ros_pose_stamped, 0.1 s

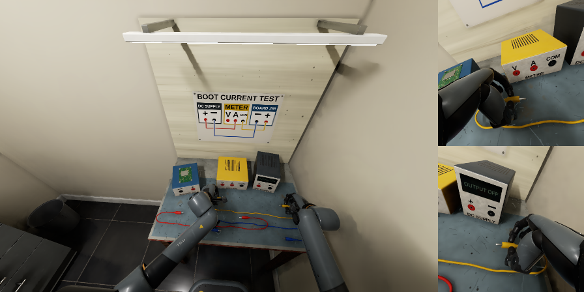R 472 -299 38, 9 31 -95, 94 -33 -2, 1, tips 17 33 107, 25 55 108, 6 45 63, -14 43 56. L 493 42 36, 5 -32 -95, -97 -22 2, 0, tips 17 -33 107, 25 -55 109, 6 -45 63, -14 -42 56. Base. Camera 133 6 744, 73 5 -69, 7 -100 0
right_pose: {position: {x: 0.4720, y: -0.2992, z: 0.0382}, orientation: {x: -0.806, y: -0.569, z: -0.128, w: 0.101}}
right_gripper: {position: 0.0005}
right_thumb: {thumb_x: 0.0168, thumb_y: 0.0332, thumb_z: 0.1068}
right_index: {index_x: 0.0247, index_y: 0.0554, index_z: 0.1084}
right_middle: {middle_x: 0.0056, middle_y: 0.0452, middle_z: 0.0634}
right_ring: {ring_x: -0.0136, ring_y: 0.0430, ring_z: 0.0562}
left_pose: {position: {x: 0.4931, y: 0.0422, z: 0.0358}, orientation: {x: 0.773, y: -0.614, z: 0.120, w: 0.110}}
left_gripper: {position: 0.0004}
left_thumb: {thumb_x: 0.0167, thumb_y: -0.0332, thumb_z: 0.1070}
left_index: {index_x: 0.0247, index_y: -0.0552, index_z: 0.1091}
left_middle: {middle_x: 0.0056, middle_y: -0.0449, middle_z: 0.0632}
left_ring: {ring_x: -0.0135, ring_y: -0.0425, ring_z: 0.0563}
base: {forward: 0.0000, left: 0.0000, turn_left: 0.000}

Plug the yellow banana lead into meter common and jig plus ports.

right_pose: {position: {x: 0.4720, y: -0.2748, z: 0.0528}, orientation: {x: -0.839, y: -0.515, z: -0.127, w: 0.117}}
right_gripper: {position: 0.0000}
right_thumb: {thumb_x: 0.0183, thumb_y: 0.0375, thumb_z: 0.1049}
right_index: {index_x: 0.0247, index_y: 0.0515, index_z: 0.1064}
right_middle: {middle_x: 0.0056, middle_y: 0.0449, middle_z: 0.0640}
right_ring: {ring_x: -0.0134, ring_y: 0.0433, ring_z: 0.0562}
left_pose: {position: {x: 0.4857, y: 0.0577, z: 0.0460}, orientation: {x: 0.829, y: -0.525, z: 0.128, w: 0.142}}
left_gripper: {position: 0.0001}
left_thumb: {thumb_x: 0.0182, thumb_y: -0.0382, thumb_z: 0.1049}
left_index: {index_x: 0.0242, index_y: -0.0504, index_z: 0.1065}
left_middle: {middle_x: 0.0056, middle_y: -0.0444, middle_z: 0.0636}
left_ring: {ring_x: -0.0133, ring_y: -0.0417, ring_z: 0.0567}
